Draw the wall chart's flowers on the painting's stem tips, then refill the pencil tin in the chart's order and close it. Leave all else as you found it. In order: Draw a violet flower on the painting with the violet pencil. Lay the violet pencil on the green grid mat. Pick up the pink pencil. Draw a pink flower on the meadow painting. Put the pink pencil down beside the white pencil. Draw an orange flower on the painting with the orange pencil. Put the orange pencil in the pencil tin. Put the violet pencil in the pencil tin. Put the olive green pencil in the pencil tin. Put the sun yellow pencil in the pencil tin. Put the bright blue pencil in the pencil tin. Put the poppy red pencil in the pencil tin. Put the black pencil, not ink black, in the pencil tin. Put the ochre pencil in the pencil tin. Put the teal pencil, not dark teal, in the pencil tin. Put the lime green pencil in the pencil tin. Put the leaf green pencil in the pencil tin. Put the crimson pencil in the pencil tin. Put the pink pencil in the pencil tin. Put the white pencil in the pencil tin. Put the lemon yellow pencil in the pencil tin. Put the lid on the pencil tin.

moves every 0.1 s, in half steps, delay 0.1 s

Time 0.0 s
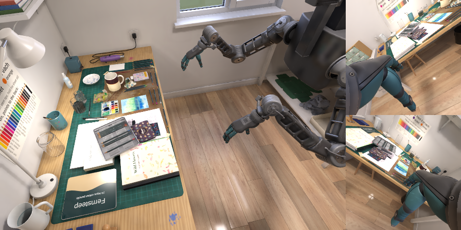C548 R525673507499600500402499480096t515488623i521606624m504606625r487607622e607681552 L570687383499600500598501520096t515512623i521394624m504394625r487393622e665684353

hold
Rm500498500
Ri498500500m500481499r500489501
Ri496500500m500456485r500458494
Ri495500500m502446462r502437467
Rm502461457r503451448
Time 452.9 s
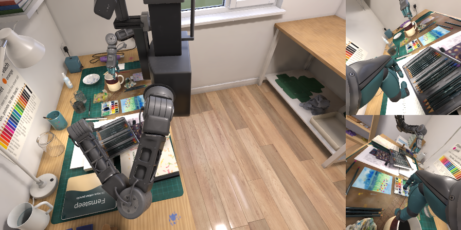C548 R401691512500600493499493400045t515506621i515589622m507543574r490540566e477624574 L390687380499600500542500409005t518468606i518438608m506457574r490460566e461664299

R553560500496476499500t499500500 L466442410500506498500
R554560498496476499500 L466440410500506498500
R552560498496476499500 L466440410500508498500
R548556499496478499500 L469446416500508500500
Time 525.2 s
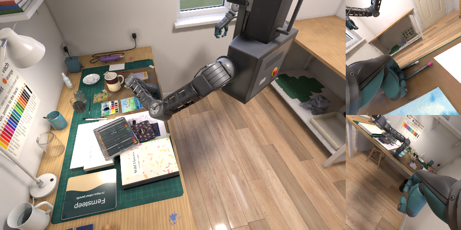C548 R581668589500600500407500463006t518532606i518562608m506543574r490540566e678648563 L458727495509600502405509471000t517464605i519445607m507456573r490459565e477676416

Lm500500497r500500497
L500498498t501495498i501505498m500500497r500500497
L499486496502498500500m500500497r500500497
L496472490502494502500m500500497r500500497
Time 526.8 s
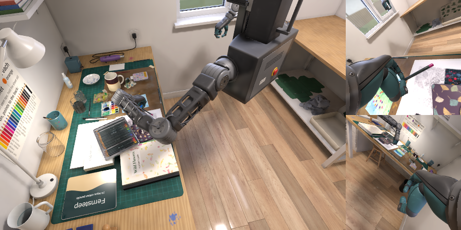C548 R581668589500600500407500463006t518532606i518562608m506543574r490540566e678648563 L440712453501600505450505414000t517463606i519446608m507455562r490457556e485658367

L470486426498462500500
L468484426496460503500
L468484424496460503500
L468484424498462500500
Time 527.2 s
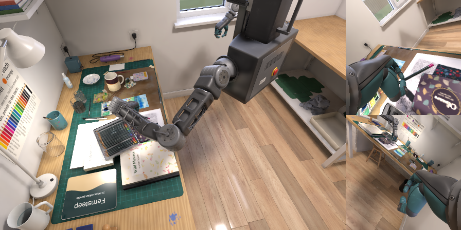C548 R581668589500600500407500463006t518532606i518562608m506543574r490540566e678648563 L433708437499600504477504403000t517463606i519446608m507455562r490457556e495660359

L468484424498462500500
L466484426498462500500
L468486426496462501500
L468486424496462501500
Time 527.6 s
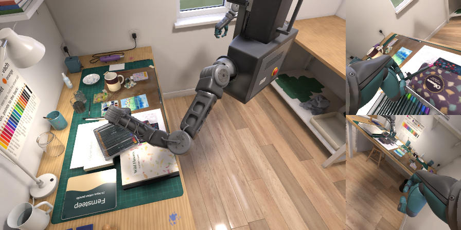C548 R581668589500600500407500463006t518532606i518562608m506543574r490540566e678648563 L426705420498600502505502400000t517463606i519446608m507455562r490457556e503663355

L468486424498460500500
L466488426498460500500
L466492426496462501500e521498489
L468494426496462501500e517496489
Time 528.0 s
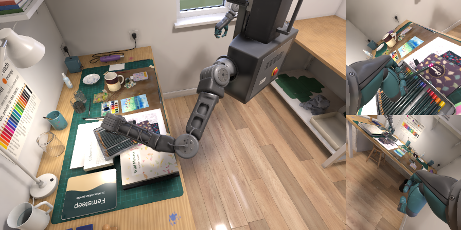C548 R581667589500600500407500463006t518532606i518562608m506543574r490540566e678648563 L418702403498600500536501407000t517463606i519446608m507455562r490457556e509664352

L474506435498466500500e515500492
L478518449498474500500
L487526470498486500500
L494528489
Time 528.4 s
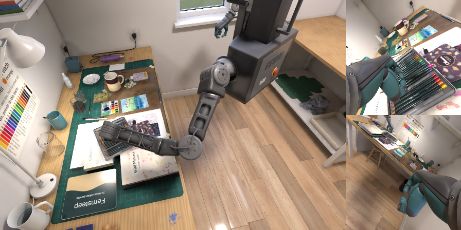C548 R581668589500600500407500463006t518532606i518562608m506543574r490540566e678648564 L414705393498600499551500414000t517463606i519446608m507455562r490457556e511664351

L500520500
L500508502
hold
hold
L500500500500498500500
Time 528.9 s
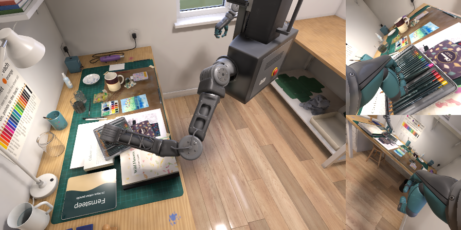C548 R581668589500600500407500463006t518532606i518562608m506543574r490540566e678648564 L414708393498600499551500414000t517463606i519446608m507455562r490457556e511665352

L500504500
L500508500
L498512500
L498512498
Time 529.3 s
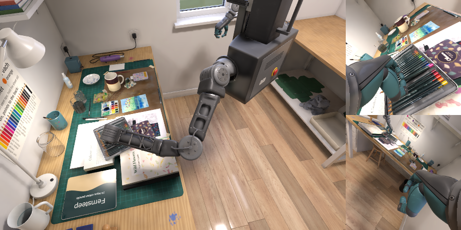C548 R581668589500600500407500463006t518532606i518562608m506543574r490540566e678648564 L414710393498600499551500414000t517463606i519446608m507455562r490457556e511665352

L498510498
L500510500
L500510500
L500510500
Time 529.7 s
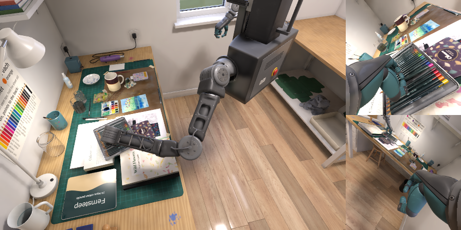C548 R581668589500600500407500463006t518532606i518562608m506543574r490540566e678648564 L414712393498600499551500414000t517463606i519446608m507455562r490457556e511666352

L500508500
L500506500
L500506500
L500506500
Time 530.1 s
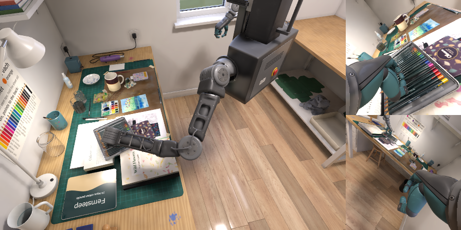C548 R581668589500600500407500463006t518532606i518562608m506543574r490540566e678648564 L414714393498600499551500414000t517463606i519446608m507455562r490457556e511666352

L500506500
L500506500
L500508500t501495498
L500508500
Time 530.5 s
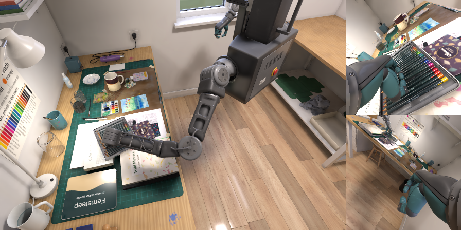C548 R581668589500600500407500463006t518532606i518562608m506543574r490540566e678648564 L414715393498600499551500414000t517463606i519446608m507455562r490457556e511667353

L500500500
hold
hold
hold
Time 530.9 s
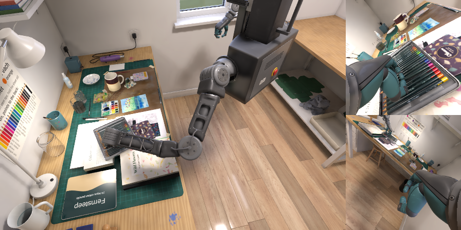C548 R581668589500600500407500463006t518532606i518562608m506543574r490540566e678648564 L414715393498600499551500414000t518463606i519446608m507455562r490457556e511667353

hold
hold
L500498500
hold
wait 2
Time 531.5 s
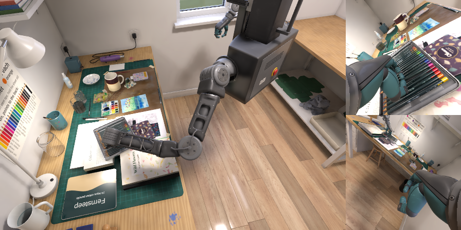C548 R581668589500600500407500463006t518532606i518562608m506543574r490540566e678648564 L414714393498600499551500414000t517463606i519446608m507455562r490457556e511667353

Lt501497499i501503498
Lt500500499i500501500
Lt500502500i500498500
Lt500504500i499496500
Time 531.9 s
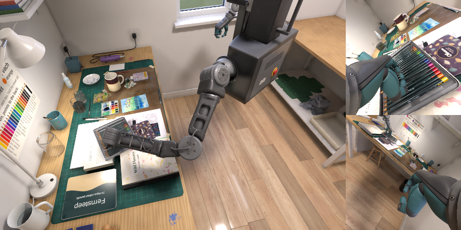C548 R581668589500600500407500463006t518532606i518562608m506543574r490540566e678648564 L414714393498600499551500414000t518464606i519446608m507455562r490457556e511667353

Lt500506502i499492500m500501503r500501502
Lt500503501m500501507r500501505
Lt500500501m500502507r500501505
Lt500499499m499500506r500501506
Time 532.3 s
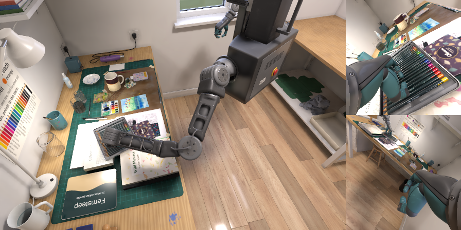C548 R581668589500600500407500463006t518532606i518562608m506543574r490540566e678648564 L414714393498600499551500414006t517469607i518438608m507456567r490458559e511667353

Lm499500505r500501505
Lr500501504
hold
Li500501499m500499501
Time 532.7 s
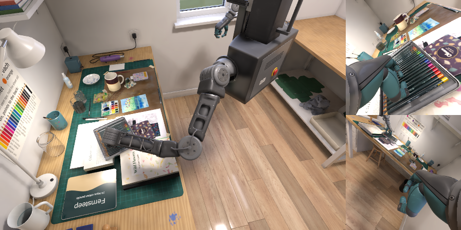C548 R581668589500600500407500463006t518532606i518562608m506543574r490540566e678648564 L414714393498600499551500414006t517468606i518438608m506457573r490460566e511667353

hold
L502492502502502500500
L503478506502504500500m500500501
L509472521500510500500
L521478543500522500500
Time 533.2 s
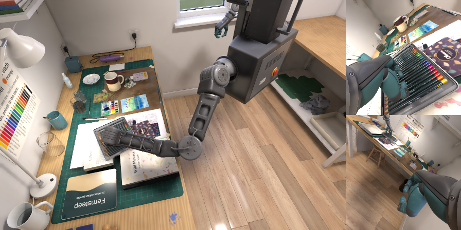C548 R581668589500600500407500463006t518532606i518562608m506543574r490540566e678648564 L415711395498600499548500412005t517468606i518438608m506457574r490460566e511666352

L532486560500532500500
L537492569500536498500
L536496573500538498500
L536498573502540498500e477490506
